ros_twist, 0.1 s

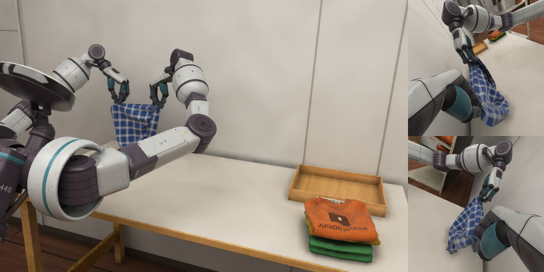R 860 -30 1100, 0 -1 -100, 19 98 -1, 0, tips 21 51 150, 30 69 153, 6 69 153. L 864 213 1097, 0 0 -100, -25 97 0, 0, tips 21 -46 154, 29 -65 156, 5 -61 154. Base. Camera -630 -928 1487, 87 39 -30, 41 -91 3

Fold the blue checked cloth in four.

right_twist: {linear: {x: -0.040, y: -0.042, z: 0.126}, angular: {x: 0.00, y: 0.00, z: 0.00}}
right_gripper: {position: 0.000}
right_thumb: {thumb_x: 0.000, thumb_y: 0.000, thumb_z: 0.000}
right_index: {index_x: 0.000, index_y: 0.000, index_z: 0.000}
right_middle: {middle_x: 0.000, middle_y: 0.000, middle_z: 0.000}
left_twist: {linear: {x: -0.045, y: -0.025, z: 0.128}, angular: {x: 0.00, y: 0.02, z: 0.03}}
left_gripper: {position: 0.000}
left_thumb: {thumb_x: 0.000, thumb_y: 0.000, thumb_z: 0.000}
left_index: {index_x: 0.000, index_y: 0.000, index_z: 0.000}
left_middle: {middle_x: 0.000, middle_y: 0.000, middle_z: 0.000}
cmd_vel: {linear: {x: 0.000, y: 0.000}, angular: {z: 0.00}}
